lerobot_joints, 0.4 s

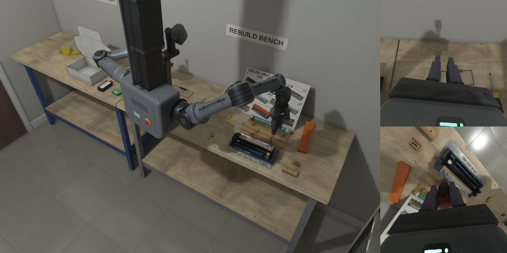R joints -7 135 -7 100 -65 41 48, 392 -551 214, 0 0 -100, -88 48 0, 31. L joints 35 90 -20 136 -64 -24 -50, 484 380 192, 77 0 -64, 0 -100 0, 18. Torso joints 348. Base. Camera -793 -1054 1316, 53 52 -67, 69 -73 -2
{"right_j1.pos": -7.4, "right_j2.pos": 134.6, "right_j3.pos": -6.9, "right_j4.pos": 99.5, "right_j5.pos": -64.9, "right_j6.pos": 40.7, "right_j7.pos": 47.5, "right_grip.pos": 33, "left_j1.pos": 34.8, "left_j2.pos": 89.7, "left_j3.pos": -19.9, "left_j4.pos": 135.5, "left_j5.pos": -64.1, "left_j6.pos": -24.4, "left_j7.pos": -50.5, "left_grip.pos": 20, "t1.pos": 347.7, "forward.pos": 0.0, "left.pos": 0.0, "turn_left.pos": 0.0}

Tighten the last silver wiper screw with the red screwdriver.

{"right_j1.pos": -7.8, "right_j2.pos": 134.5, "right_j3.pos": -6.2, "right_j4.pos": 98.9, "right_j5.pos": -65.4, "right_j6.pos": 40.7, "right_j7.pos": -5.0, "right_grip.pos": 23, "left_j1.pos": 34.9, "left_j2.pos": 89.6, "left_j3.pos": -19.8, "left_j4.pos": 135.5, "left_j5.pos": -64.3, "left_j6.pos": -24.4, "left_j7.pos": -50.4, "left_grip.pos": 20, "t1.pos": 347.1, "forward.pos": 0.2, "left.pos": -0.1, "turn_left.pos": 0.0}
